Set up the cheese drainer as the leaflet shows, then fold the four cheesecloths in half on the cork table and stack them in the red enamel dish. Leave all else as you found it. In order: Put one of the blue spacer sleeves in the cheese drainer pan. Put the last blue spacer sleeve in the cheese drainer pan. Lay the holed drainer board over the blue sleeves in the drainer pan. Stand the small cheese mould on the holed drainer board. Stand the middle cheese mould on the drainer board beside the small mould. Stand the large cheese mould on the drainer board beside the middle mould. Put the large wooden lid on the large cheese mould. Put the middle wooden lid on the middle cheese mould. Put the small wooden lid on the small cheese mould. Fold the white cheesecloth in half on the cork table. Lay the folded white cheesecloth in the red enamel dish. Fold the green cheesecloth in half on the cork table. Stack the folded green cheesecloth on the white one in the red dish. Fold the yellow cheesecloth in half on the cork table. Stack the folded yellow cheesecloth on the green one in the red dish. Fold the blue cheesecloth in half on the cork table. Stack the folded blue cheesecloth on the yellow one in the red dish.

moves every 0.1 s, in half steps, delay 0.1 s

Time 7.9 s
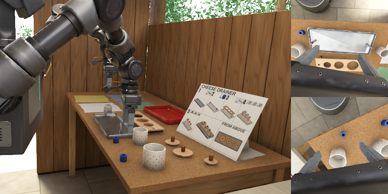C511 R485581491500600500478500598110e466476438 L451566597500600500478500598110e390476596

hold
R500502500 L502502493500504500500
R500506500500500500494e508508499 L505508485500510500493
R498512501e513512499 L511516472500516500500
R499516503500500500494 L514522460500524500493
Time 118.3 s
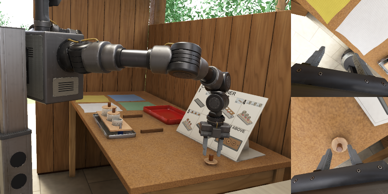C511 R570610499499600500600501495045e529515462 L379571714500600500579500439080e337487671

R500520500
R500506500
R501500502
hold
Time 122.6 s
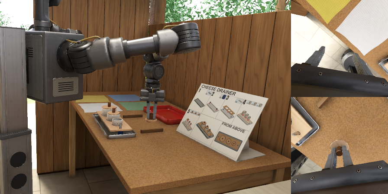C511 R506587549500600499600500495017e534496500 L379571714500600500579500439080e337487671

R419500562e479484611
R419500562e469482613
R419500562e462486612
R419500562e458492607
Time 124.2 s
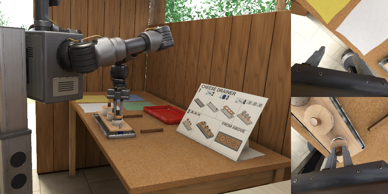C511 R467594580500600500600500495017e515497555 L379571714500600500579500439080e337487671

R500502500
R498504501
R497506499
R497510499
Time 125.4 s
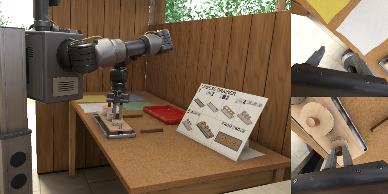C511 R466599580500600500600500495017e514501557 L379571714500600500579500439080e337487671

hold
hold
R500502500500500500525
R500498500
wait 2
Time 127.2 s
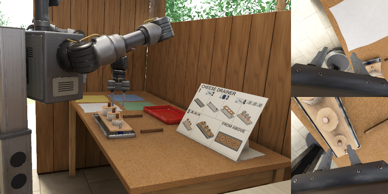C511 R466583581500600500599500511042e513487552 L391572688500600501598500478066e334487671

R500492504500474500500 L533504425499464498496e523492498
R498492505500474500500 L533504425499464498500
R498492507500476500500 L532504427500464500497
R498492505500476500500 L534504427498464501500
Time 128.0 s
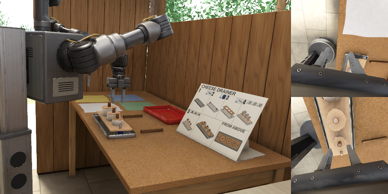C511 R465579583500600500589500545042e512485553 L404574658500600501596500528053e348485670

R498492505500474500500 L533504425498464501496e561488487
R500492504500476500500 L534504427498464501500
R500492504500476500500 L534504427500464500497
R498492507500476500500 L534504427499464498500
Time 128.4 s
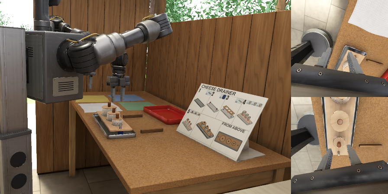C511 R465578584500600500581500558042e511483553 L410574645500600500587500549046e360483667

R498492507500476500500 L532504427499466498500
R498492505500478500500 L528502435498470501500
R497494503500482500500 L522502446498474501497
R499496503500486500500 L516502459500480500500
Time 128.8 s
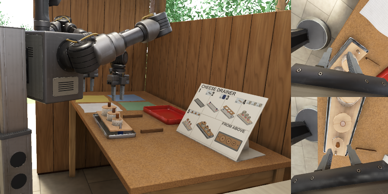C511 R465576586500600500569500573042e510482553 L417575629500600501571499570043e373483663

R499496503500490500500 L512502471500486500500
L507500484
L502500495
hold
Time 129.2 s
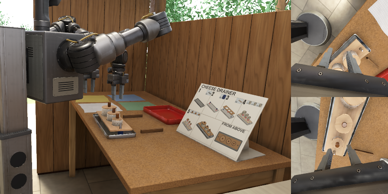C511 R465575586500600500563500578042e510482553 L420576622500600501563500577040e379483660

hold
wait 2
L498500501
hold
hold
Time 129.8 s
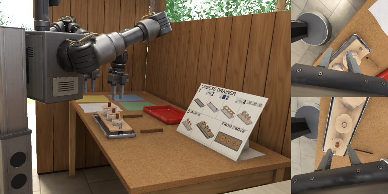C511 R465575586500600500563500577042e510482553 L420576622500600500563500577040e379483661

hold
L500500500
B500500504
B500500512
B501500521
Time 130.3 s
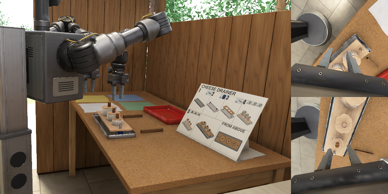C511 R465576586500600500563500578042e510482554 L420576622500600500563500578040e378483661

B502500529
B502500536
R499500503 L498500501 B501500543
B502500551
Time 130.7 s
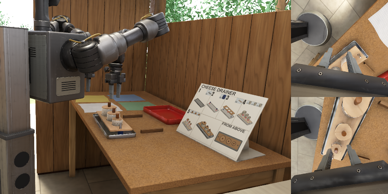C511 R460576594500600500556500583042e508482565 L412576626500600500556500583040e368483661

B502500557
L496500501500498500500 B503500563
B503500567
R498500501 B503500572
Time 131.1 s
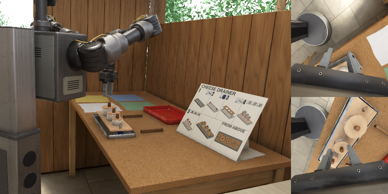C511 R449575605500600500544500590042e499482587 L397576630500600500544500590040e345483657

B503500576
B503500579
B503500580
B503500582
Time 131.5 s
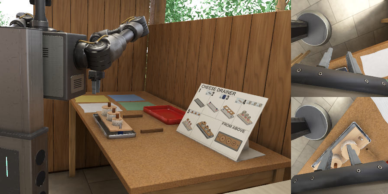C511 R428576622500600500520500598042e483482614 L371576632500600500519500598040e317483647

B504500582
B504500582
B503500579
B503500576
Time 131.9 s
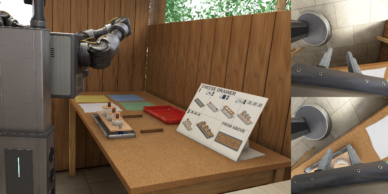C511 R403576632500600500494500600042e459482638 L346576628500600500494500600040e290483629

B503500574
B503500569
B503500565
B503500559
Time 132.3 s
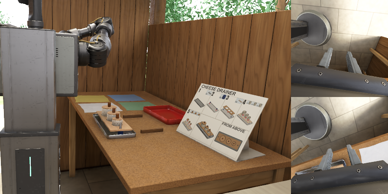C511 R380576635501600500472500596042e432482654 L324576619500600500471500596040e270483607

B502500553
B502500546
B502500539
L503500501 B501500531
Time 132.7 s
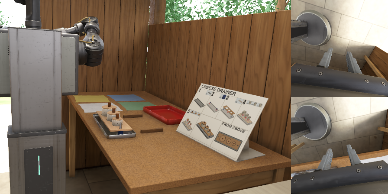C511 R362576635501600500457500590042e411482662 L310576609500600500456500590040e258483588

R503500501 B501500523
B501500514
L503498501 B500500507
R503500501
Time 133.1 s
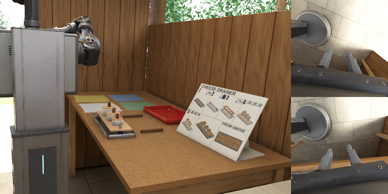C511 R354575633501600500450500587042e401482664 L305576604500600500449500586040e254483579

hold
L500500500
hold
hold
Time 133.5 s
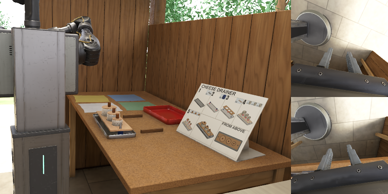C511 R355575633500600500450500586042e401482664 L305576604500600500449500586040e255483579

hold
hold
B503500500
B509500500
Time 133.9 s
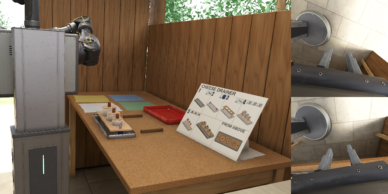C511 R355575633500600500450500586042e401482664 L305576604500600500449500586040e255483579

B517500500
B524500500
B531500499
B538500499
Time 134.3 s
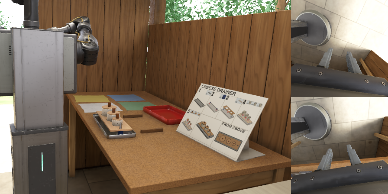C511 R351575641500600500450500587042e398482670 L301576611500600500449500586040e251483585

B545500499
B550500499
B556500498
B560500497
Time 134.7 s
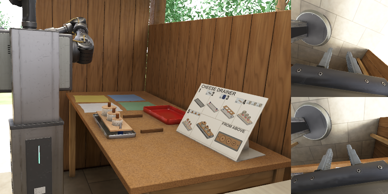C511 R341575658500600500450500587042e389482686 L291576629499600500450500586040e242483602

B563500497
B566500497
B569500497
B570500497
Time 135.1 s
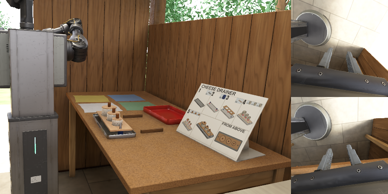C511 R328575683500600500451500587042e376482710 L277576655500600500450500587040e229483627

B571500497
B571500497
B569500497
B567500497
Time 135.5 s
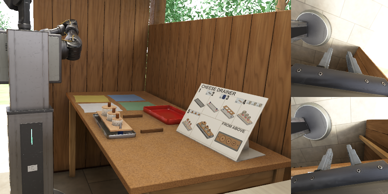C511 R313576711500600500452500588042e362482738 L263576683500600500451500587040e214483656

B564500497
B560500497
B556500497
B552500498
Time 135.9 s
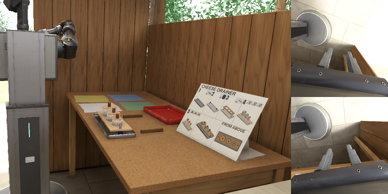C511 R302576733501600500452500588042e350482762 L251576705500600500452500588040e201483681

B545500498
B539500498
B533500499
B525500499
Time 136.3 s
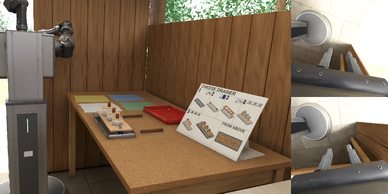C511 R292576753501600500453500588042e341482780 L241576726500600500452500588040e191483701

B518500499
B511500500
B504500500
B500500496
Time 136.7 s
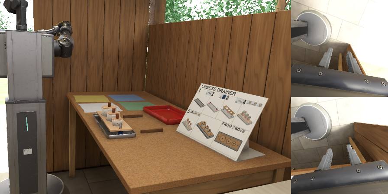C511 R289576759501600500453500588042e337482788 L238576732500600500452500588040e187483708

B500500490
B500500483
B501500476
B501500470
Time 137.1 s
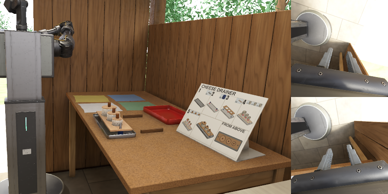C511 R293575760501600500456500590042e341482787 L241576734500600500456500590040e189483712

R503500501 L503500501 B501500464
B501500458
B501500452
B502500448
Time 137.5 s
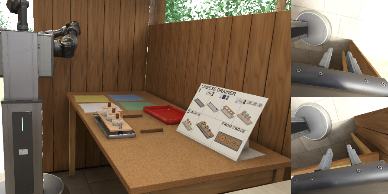C511 R305575762501600500467500594042e354482784 L250576743500600500467500594040e195483726

B502500443
L501500502 B502500438
R502500499 B502500434
B502500430
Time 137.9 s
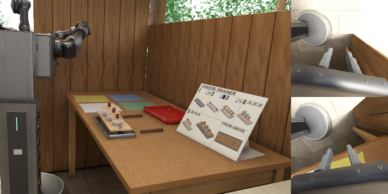C511 R324576762501600500485500599042e375482775 L267576753500600500484500599040e208483745

B502500427
B503500424
B503500421
B503500419
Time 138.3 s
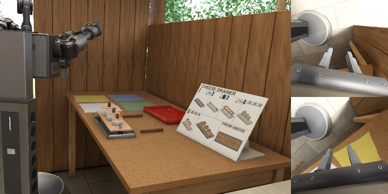C511 R347576758500600500508500600042e400482759 L289576762500600500507500600040e230483767

B503500418
R501498497 B503500416
B502500415
B502500416
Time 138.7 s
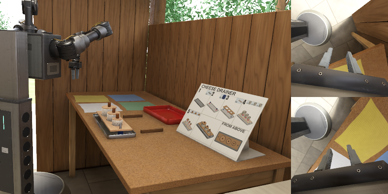C511 R371576746500600500533500595042e422482735 L316576765500600500532500595040e260483785

B503500418
B503500418
R498500501 B503500418
B503500421
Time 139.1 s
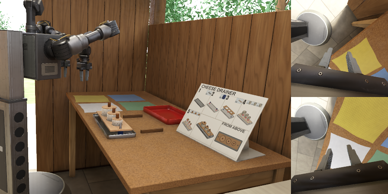C511 R391575730500600500556500583042e437482705 L342576762500600500555500584040e293483795

B503500425
B502500427
B502500430
B502500434
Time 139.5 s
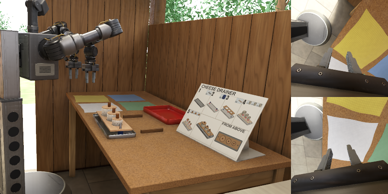C511 R403576713500600500571500570042e445482675 L363576754500600500571500571040e326483797

B502500439
B502500443
B502500449
B502500455
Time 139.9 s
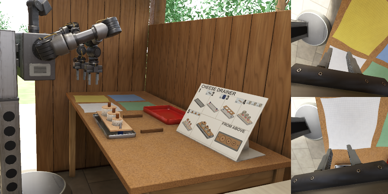C511 R412576693500600500584500554042e445482650 L381576742500600500584500554040e352483792

B502500460
R499500503 B501500466
L498500501 B501500472
B501500478
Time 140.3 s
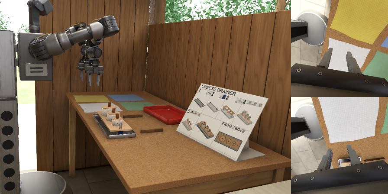C511 R416576683500600500590500544042e443482634 L390576735500600500589500545040e368483786

B501500484
R499500503 L499500503 B500500491
hold
hold
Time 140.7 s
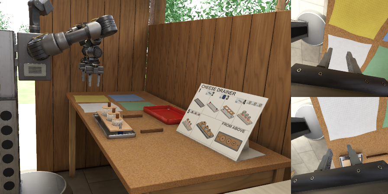C511 R417576678500600500592500540042e442482628 L394576731500600500592500540040e374483784

hold
hold
hold
R497512497500500500497 L497512497
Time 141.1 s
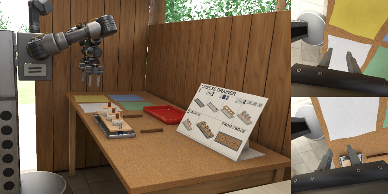C511 R416576678500600500592500540042e441482628 L393576731500600500592500540040e374483784

R492526497500500500497 L493526494
R489544494 L490544491
R488556492 L489554487
R485566489 L485566484
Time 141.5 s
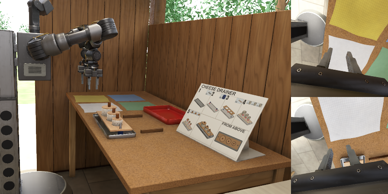C511 R415582677500600500592500540039e443486630 L392582730500600500591500540040e377487783

R482574488 L483572483500502500500
R480576486 L482576481
R480578486 L480576482e528564483
R482576488 L483576483e524562484
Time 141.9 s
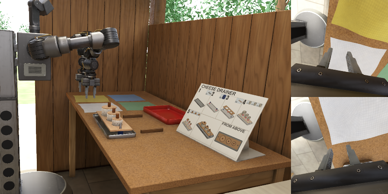C511 R411597675500600499592500540039e445498634 L388597726500600501592500540040e383499780

R485574489 L485574484499500498497e519564484
R489568494 L489568489
R494556496e501550508 L493556494
R497542499502502499500e500536506 L497542499
